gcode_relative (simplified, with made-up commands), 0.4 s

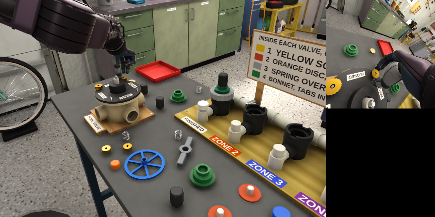R 504 -200 131, 0 0 -100, 90 44 0, 36, tips 12 15 104, 20 64 106, 6 64 105, -9 34 55, -18 33 50. Base. Camera -16 -810 471, 65 54 -53, 62 -78 -5

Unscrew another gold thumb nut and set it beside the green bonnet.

G91 G1 X0.1 Y0.7 Z-11.6 A0.0 B0.0 C0.0 S25.2
M100 (thumb) 0.0 5.5 0.1
M100 (index) 0.0 -7.0 0.1
M100 (middle) 0.0 -4.9 0.0
